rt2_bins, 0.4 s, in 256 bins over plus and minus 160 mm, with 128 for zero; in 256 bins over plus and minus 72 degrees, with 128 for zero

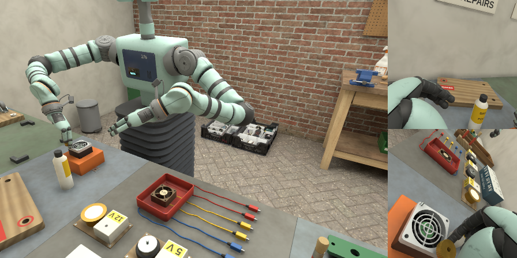R 478 -18 101, 0 -2 -100, 32 95 -2, 18, tips 14 18 104, 12 61 106, 6 36 60. L 435 228 219, 1 -81 -58, -100 -1 0, 73, tips 13 4 105, 18 -82 106, 4 -82 105. Base. Camera 889 740 544, -78 -44 -45, -50 86 3

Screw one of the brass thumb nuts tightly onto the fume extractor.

0 128 128 128 128 128 213 197 128 128 128 128 128 128 128 128 128 128 128 128 128 128 128 24 128 128 128 128 128 128 128 128 128 128 128 128
